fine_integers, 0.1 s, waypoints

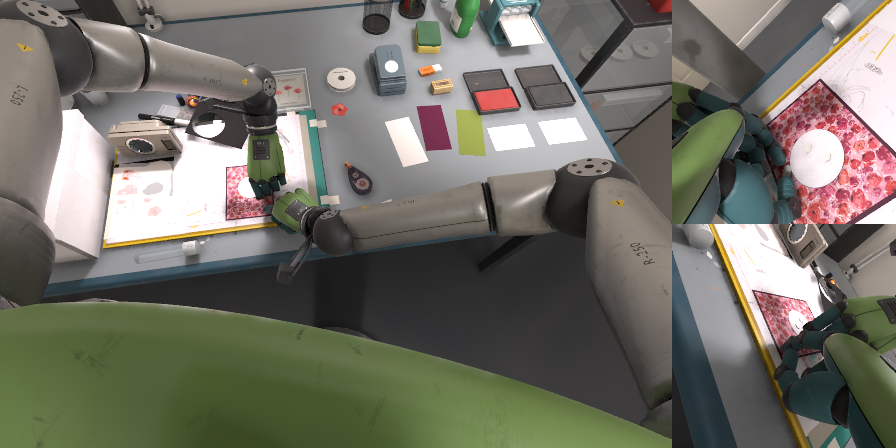R 370 174 4, 16 8 -98, 46 88 14, 0, tips 32 78 94, 29 110 121, 6 40 64, -10 38 59, -22 37 55. L 450 261 3, 0 0 -100, 97 26 0, 4, tips 17 -33 106, 18 -61 108, 6 -44 74, -10 -40 66, -21 -39 60. Camera 107 14 681, 39 9 -92, 23 -97 0
37045,17402,404,7271,29063,1713,0,3233,7827,9417,2880,10981,12137,570,4020,6362,-999,3789,5901,-2231,3736,5499,44992,26105,308,19082,24930,0,435,1728,-3312,10616,1811,-6121,10773,622,-4372,7431,-987,-4047,6582,-2111,-3904,5954

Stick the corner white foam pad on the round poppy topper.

37060,17392,145,7157,29089,1739,0,3227,7824,9412,2874,10988,12133,573,4022,6354,-1002,3801,5902,-2168,3765,5567,45003,26095,323,18931,25068,42,446,1737,-3338,10633,1808,-6111,10763,618,-4382,7452,-991,-4055,6544,-2079,-3895,5947
